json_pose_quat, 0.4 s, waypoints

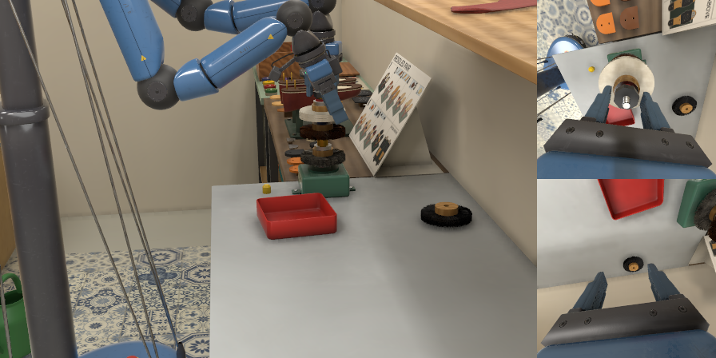R 539 -344 273, 38 -8 -92, 20 98 0, 72. L 598 -86 263, 0 0 -100, 84 -55 0, 52. Base. Camera -56 -1913 682, 25 91 -32, 96 -28 -4
{"right": {"position": [0.539, -0.344, 0.273], "rotation": [0.199, 0.101, 0.975, -0.021], "gripper": 0.072}, "left": {"position": [0.598, -0.086, 0.263], "rotation": [0.002, -0.880, -0.475, -0.001], "gripper": 0.052}, "base": [0.000, 0.000, 0.000]}

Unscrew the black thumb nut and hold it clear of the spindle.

{"left": {"rotation": [0.001, -0.880, -0.475, -0.002], "gripper": 0.012}}
